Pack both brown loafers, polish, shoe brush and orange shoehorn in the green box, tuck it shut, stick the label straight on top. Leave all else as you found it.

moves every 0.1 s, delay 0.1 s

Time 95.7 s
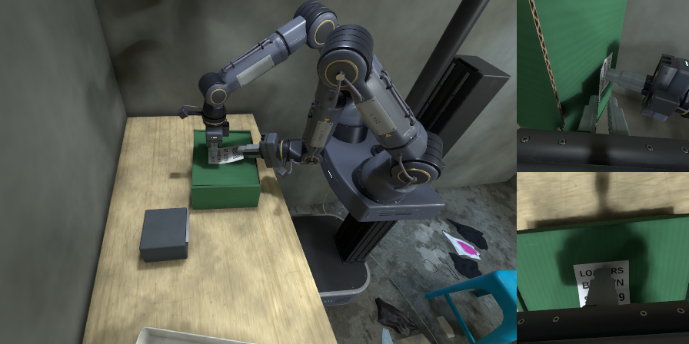C545 R480644410500600500485500599000e542548440 L503638410408533521466406495013e549543377

R502504501500500499500 L527488495
R503500501 L516492497
R506496502 L506497499
R519494504
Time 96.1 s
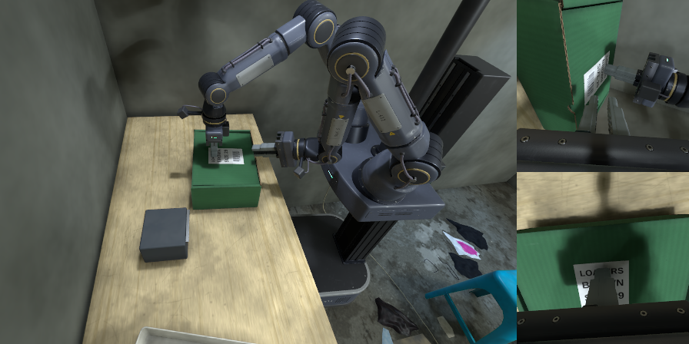C545 R481644410500600500485500599000e543547440 L512634408408533521466406495013e552540377

R529496506
R524501504
R511506503 L501499500
R503507501
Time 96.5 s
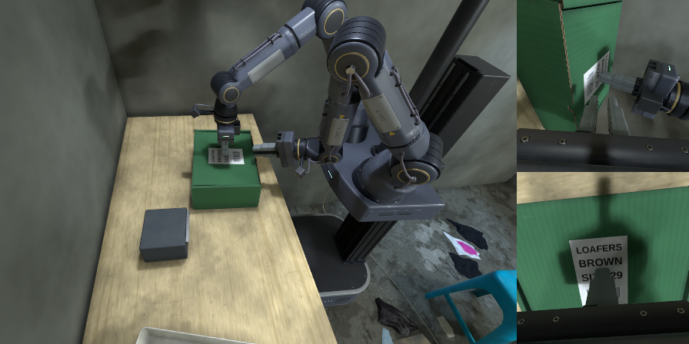C545 R490644411500600500485500599000e547542441 L512634408408533521466406495013e552540377

R501506501
hold
R501504500
R502500500
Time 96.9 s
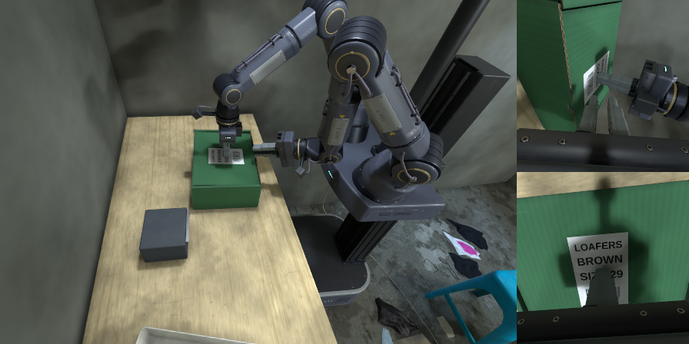C545 R490645412500600500485500599000e547542441 L512634408408533521466406495013e552540377

R505496501
R519494504
R530495506
R524501504
